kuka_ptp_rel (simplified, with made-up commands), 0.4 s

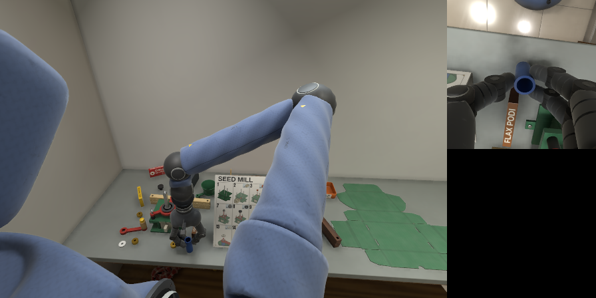R joints 107 18 -115 132 -65 -1 100, 502 -4 65, 0 0 -100, -17 98 0, 17, tips 0 -19 176, 15 20 178, -15 19 178. Torso joints 682. Base. Camera 10 -239 798, 84 16 -51, 19 -98 -1

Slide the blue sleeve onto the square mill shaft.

PTP_REL {A1 1.46, A2 0.48, A3 1.34, A4 0.62, A5 -0.62, A6 1.97, A7 0.47}
GRIP(1.9)
SET_index({index_x 0.0, index_y -1.1, index_z 0.3})
SET_middle({middle_x 0.0, middle_y -1.1, middle_z 0.2})
